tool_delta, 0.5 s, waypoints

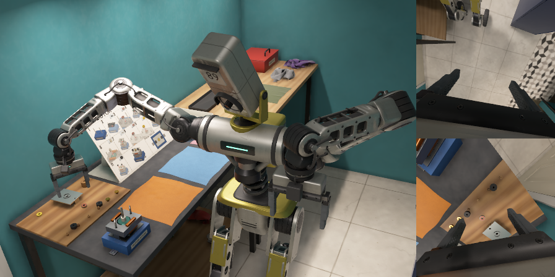R -546 828 1212, 0 100 0, -86 0 -50, 94. L 171 635 763, 0 100 0, 89 0 -46, 110. Base. Camera 970, -3 47 88, 100 7 0

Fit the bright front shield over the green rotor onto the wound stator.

R372512532500500433500 L500500500 B500500500
